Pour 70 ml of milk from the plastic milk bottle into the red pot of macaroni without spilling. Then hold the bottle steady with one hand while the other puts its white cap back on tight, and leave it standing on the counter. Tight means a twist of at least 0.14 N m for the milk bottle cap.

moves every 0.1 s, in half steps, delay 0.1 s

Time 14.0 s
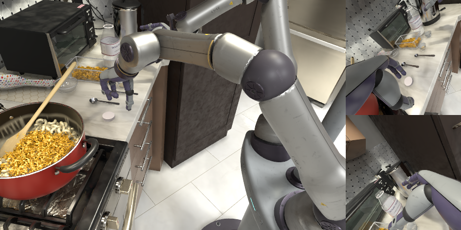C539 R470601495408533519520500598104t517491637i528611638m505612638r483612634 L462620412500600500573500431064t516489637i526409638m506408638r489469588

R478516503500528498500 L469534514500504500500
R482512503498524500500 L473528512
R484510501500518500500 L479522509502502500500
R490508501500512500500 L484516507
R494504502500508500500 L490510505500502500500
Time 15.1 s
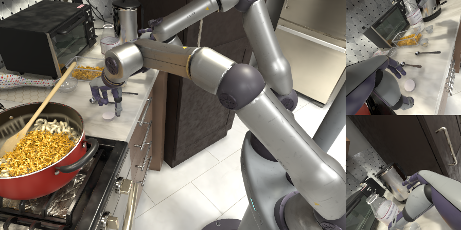C539 R465605497414534539541500591104t517491637i528611638m505612638r483612634 L454627415500600500570500429064t516489637i526409638m506408638r489469588

R465516512 L492510504
R453520517 L490512507500500502500
R443528521 L488518509
R437530526 L488520509
R435532524498500500500 L490522507
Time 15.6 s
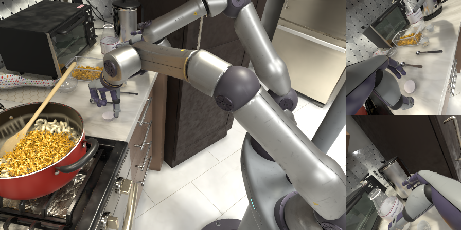C539 R453611502414534539541500591104t517491637i528611638m505612638r483612634 L452631417499600500570500429064t516489637i526409638m505408638r489469588

R441530525 L492522504
R451526525 L496520502
R463524522 L498514500
R471520518 L500512500
R477514513 L500512500
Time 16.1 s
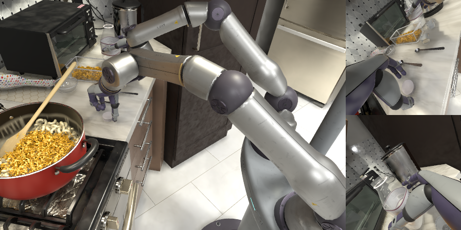C539 R439618508414535538541501591104t517491637i528611638m505612638r483612634 L450636418499600500570500429064t516489637i526409638m506408638r489469588

R486508509
hold
hold
hold
L500504502
L502508502
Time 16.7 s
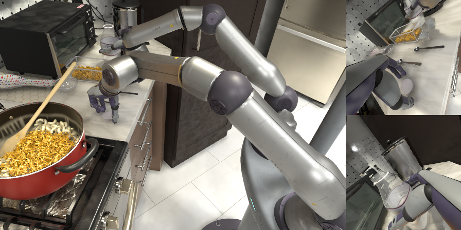C539 R437620509414535538541501591104t517491637i528611638m505612638r483612634 L450637418499600500570500429064t516489637i526409638m505408638r489469588

L502510500500500498500
L500510500
L500500500500500500500
hold
hold
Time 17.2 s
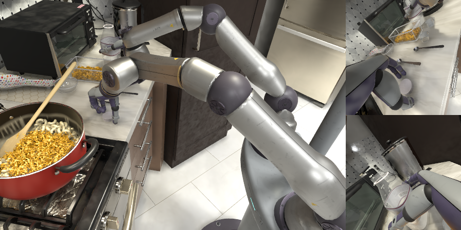C539 R437620509414534538541501591104t517491637i528611638m505612638r483612634 L451638418500600500570500429064t516489637i526409638m506408638r489469588

hold
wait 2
Rt500502500i500501500m500499500r500499500 L504500500t500497500i500501500m500501500
R502500500t500506500i500497500m500495500r500495500 L506500500t500493500i500505500m500505500
hold
Rt500504500i500497500m500495500r500495500 Lt500495500i500505500m500505500
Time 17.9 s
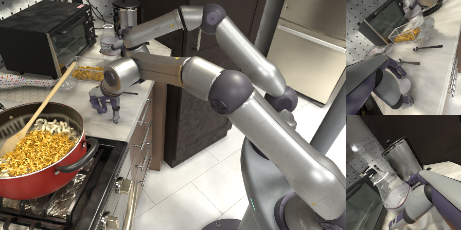C539 R437620509414534538541501591096t517496637i528609639m505608638r483608634 L451638418500600500570500429055t516484637i526413638m506411638r489469588

Rt500505500i500497500m500495500r500495500 Lt500496500i500505500m500505500
Rt500505500i500497500m500495500r500495500 Li500505500m500505500
Rt500505500i500497500m500495500r500495500 L500500500t500497500i499506500m500505500
Rt500505500i500497500m500495500r500495500 Lt500496500i499506500m500505500
Rt500505500i500497500m500495500r500495500 Lt500496500i499506500m500505500
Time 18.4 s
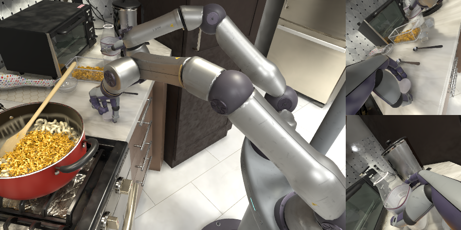C539 R437620509414534538541501591083t517503637i527604639m506601638r484600634 L451638418500600500570500429043t516479637i525421638m506419638r489469588

Rt500505500i500497499m500495500r500495500 Lt500496500i499506500m500505500
Rt500504500i500497499m500495500r500495500 Lt500496500i499506500m500505500
Rt500499500i500497500m500495500r500495500 Lt501500500i500501500m500505500
Ri499494500m500495500r500495500 Lt500499500i500502500m500501500
Ri499494500m500495500r500495500 Lt500493499i500505499m500502499r500501498
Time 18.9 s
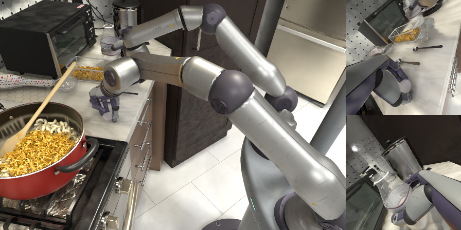C539 R437620509414534538541501591074t517505637i527599638m505594638r484593634 L451638418500600500570500429037t517479637i525425638m506425638r489469588

Rm500500499r500495500 Lt500487498i499507498m500503498r500502495
Ri499495500m500501500r500500499 Lt501484497i499508498m500505498
Ri499495500r500501500 Lr500501495
Ri499495500 Lt501485497i499508498m500507498r500501495
Ri500499500 Lr500501495
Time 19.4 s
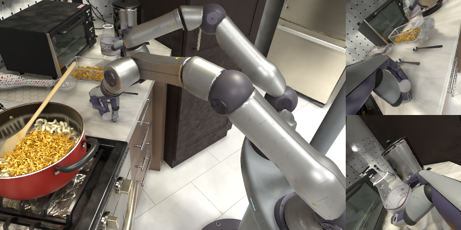C539 R437620509414534538541501591072t517504637i526591638m505594638r485592634 L451638418500600500570500429034t516476637i524427638m506425637r489471581

Rt500512500i500494500m500496499r500498500 Lr500501495
Rt501523499i499488499m500493499r500497500 Lr500501495
R500498500t501531497i499483498m500491499r500496500 L500496500r500501495
R500482500i499483498m500492499r500495499 L500482500r500500495
R502462500t501530496i498480497m500489498r500495499 L502464498
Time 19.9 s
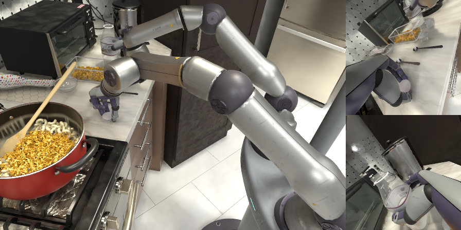C539 R437619509414535538541501591062t516511637i526589638m505591638r485590634 L451636418500600500570500429034t516476637i524427638m506425638r489473573

R504444496t503528496m500489498r500494499 L515450489
R510432491 L531444480
R523426477r500495500 L548446469
R534428462 L562452460
R539440454 L566458456
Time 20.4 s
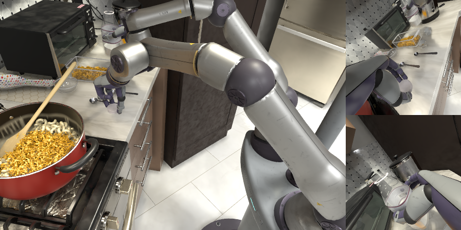C539 R442601504414535538541501591058t516513637i526586638m506587637r485587634 L461622411499600500570501429034t516476637i524427638m505425638r489472572

R541452456r500495500 L562466460
R538462460 L552470465
R530468466 L543476473
R521476475 L533482480
R517482481 L525488485
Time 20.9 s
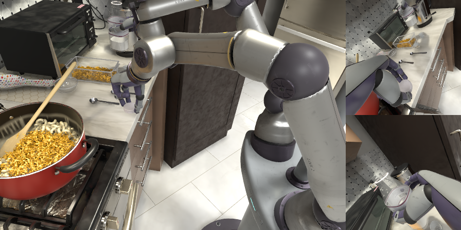C539 R451591494414534538541501591058t517513637i526586638m505587637r485586634 L475615403499600500570501429034t516476637i524427638m506425638r489472572

L512494491
hold
hold
R500498500
R502498496 L502500496
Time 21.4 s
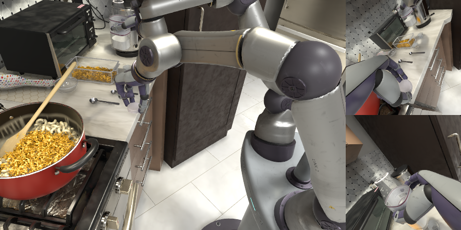C539 R452590493414535538541501591058t517513637i526586638m505587637r485586634 L476614401500600500570500429034t516476637i524427638m506425638r489472572

R505494480500496500500 L507492484500496498500
R510488461500492500500 L514484467500492500500
R515482443500488500500 L523478449500486500500
R518480427500484500500 L530472436500482500500
R519478413500482500500 L536466424500480500500
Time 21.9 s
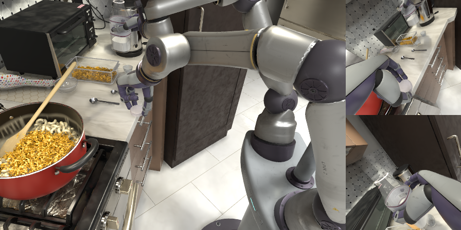C539 R455587481411534531533500594058t517513637i526586638m506587637r485586634 L481610391500600500577500436034t516476637i524427638m505425638r489472572

R521476407500480500500 L537464418500480500500
R522474405500480500500 L537466414500480498500
R522474405500480500500 L537468412498480498500
R520474403500480500500t503527496m500493499r500495499 L535470410498484500500
R520474405500480498500 L533470412498488500500
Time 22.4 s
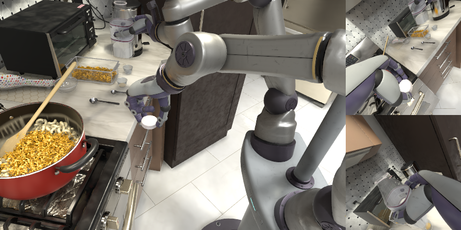C539 R461580454407534514515500599058t517513637i526586638m506587637r485586634 L491601367500600500587500451034t516476637i524427638m505425638r489472572

R514476401502480496500 L533472410500490498500
R506478401506480496500 L531476408500492498500
R494478400512482491500 L529478406
R484480401515484487500 L527478406498498500500
R472482399521484485500 L526480402
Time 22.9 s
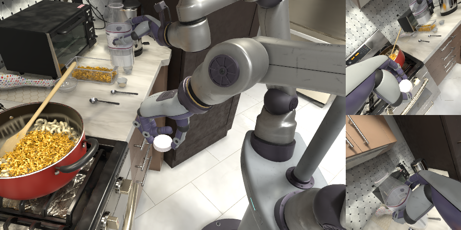C539 R462574425409541501498492600058t517512637i526586638m505587638r485586634 L500594341500600501590500457034t516476637i524427638m506425638r489472572

R462484406525486483500 L527482406
R455488408527488482500 L525484410
R453492417529490482500 L521484419
R456494424531492480500 L518486431
R458496430531494480500 L515488443
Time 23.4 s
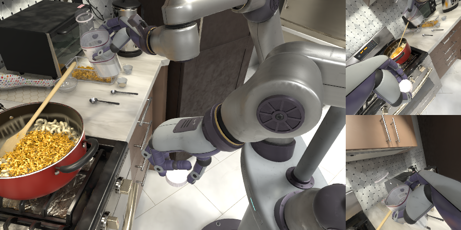C539 R451572402418557505484468593058t518512637i526586638m505587638r485586634 L506590318500600501590500457034t516476637i524427638m505425638r489472572

R462500438529494482500 L512492457
R467506446529494482500 L508496469
R476514461531496482500 L505496484
R485522475533496480500 L502498494
R491526484531498482500
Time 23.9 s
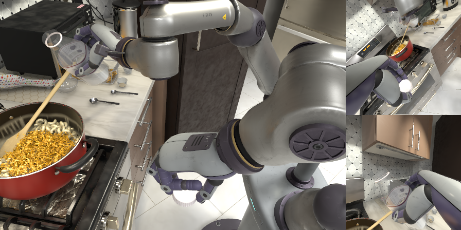C539 R444575389429568520472446580058t518512637i526586638m505587638r485585634 L508588311500600500590500457034t516476637i524427638m505425638r489472572

R493530488531500482500t500527495i499484497r500496499
R493534490533500482500
R493534490533500482500
R493532488533500482500
R493530486531500482500
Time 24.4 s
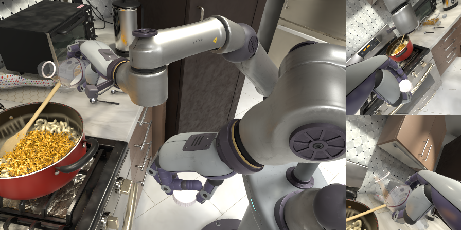C539 R442584387441569541461431561057t518512637i526586638m506587638r485585633 L508588311500600500590500457034t516476637i524427638m505425638r489472572

R495524490529500482500
R496516492525500485500
R496510494519500489500
R498508494516500491500
R500504498512500493500t499527496i500484498r499497500
